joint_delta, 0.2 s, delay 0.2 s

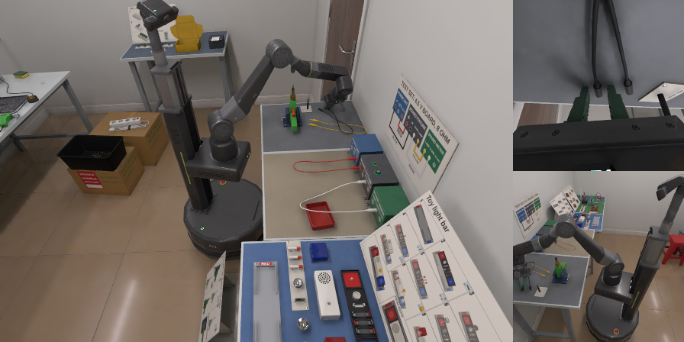R joints -28 52 55 36 77 -103, 572 359 816, -29 49 -82, -86 -52 -1, 26. Torso joints 304. Base. Camera 562 -1129 1699, -21 70 -68, 97 23 -6

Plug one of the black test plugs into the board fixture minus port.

R500500501500500500474 B500500500
